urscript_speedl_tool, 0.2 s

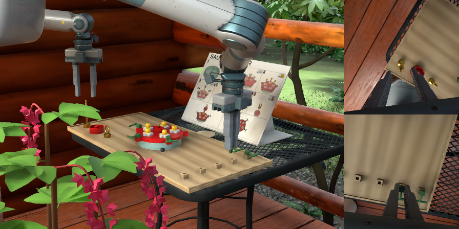R 183 493 1421, 1 100 0, 74 -1 67, 13. L -321 416 1780, 0 100 0, 98 0 -20, 49. Camera 1292, 0 27 96, 100 0 0

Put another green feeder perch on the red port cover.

speedl(in_tool([0.201, 0.035, -0.036, -0.04, -0.03, -1.34]), a=5) # right
rq_move(255) # right
speedl(in_tool([0.000, 0.000, 0.000, 0.00, 0.00, 0.00]), a=5) # left
rq_move(157) # left
